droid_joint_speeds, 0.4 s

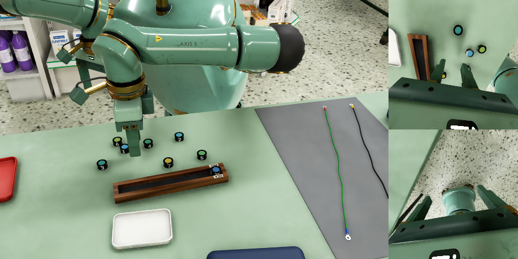R joints 147 19 -89 110 -96 110 -123, 477 -25 31, -1 0 -100, 0 -100 0, 110. L joints -28 146 76 88 157 -117 38, 624 180 52, -1 -1 -100, -80 -60 2, 38. Torso joints 28. Camera 1060 577 522, -68 -40 -61, -50 87 -2

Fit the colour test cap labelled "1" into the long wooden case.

[0.04, 0.00, 0.02, 0.05, 0.00, 0.00, 0.06, 0.00, 0.09, 0.00, 0.01, 0.00, 0.07, -0.06, 0.04, 0.66, -0.027]
